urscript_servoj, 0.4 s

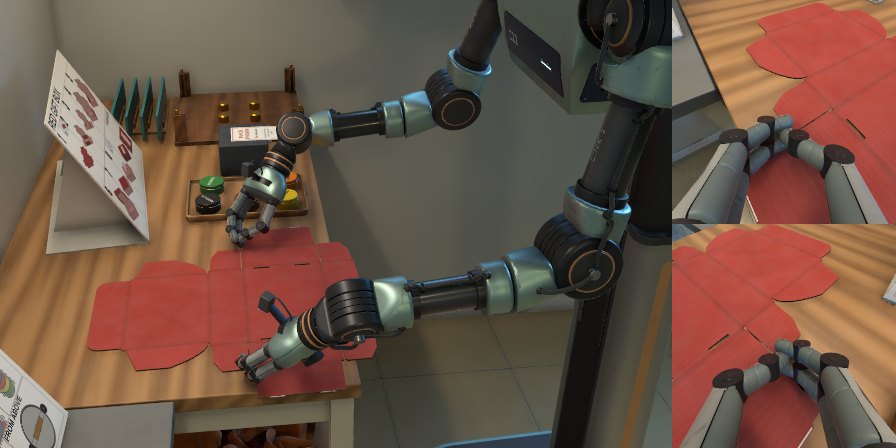R joints 8 13 76 55 -55 27, 579 -217 21, 54 51 -67, 69 -72 0, 0, tips 0 0 141, 12 -1 144, -12 -2 143. L joints 6 3 80 39 -50 39, 586 158 21, 60 -44 -67, -59 -81 0, 0, tips 0 0 142, 12 1 144, -12 2 144. Torso joints 817. Base. Camera 618 1152 834, -14 -86 -50, -99 16 0
servoj([0.1350, 0.2352, 1.3222, 0.9627, -0.9575, 0.4678]) # right
rq_move(255) # right
set_thumb([0.000, 0.000, 0.141]) # right
set_index([0.012, -0.001, 0.144]) # right
set_middle([-0.012, -0.002, 0.143]) # right
servoj([0.0983, 0.0573, 1.4032, 0.6724, -0.8749, 0.6769]) # left
rq_move(255) # left
set_thumb([0.000, 0.000, 0.142]) # left
set_index([0.012, 0.001, 0.144]) # left
set_middle([-0.012, 0.002, 0.144]) # left
set_torso([0.817])
set_base([0.000, 0.000, 0.0000])

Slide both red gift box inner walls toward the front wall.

servoj([0.0414, 0.2525, 1.4274, 0.9717, -0.9570, 0.4884]) # right
set_thumb([0.000, 0.021, 0.126]) # right
set_index([0.012, -0.020, 0.132]) # right
set_middle([-0.012, -0.020, 0.132]) # right
servoj([-0.0101, 0.0662, 1.5244, 0.6653, -0.8800, 0.7103]) # left
set_thumb([0.000, -0.021, 0.127]) # left
set_index([0.012, 0.020, 0.133]) # left
set_middle([-0.012, 0.020, 0.133]) # left
set_base([0.000, 0.000, -0.0001])
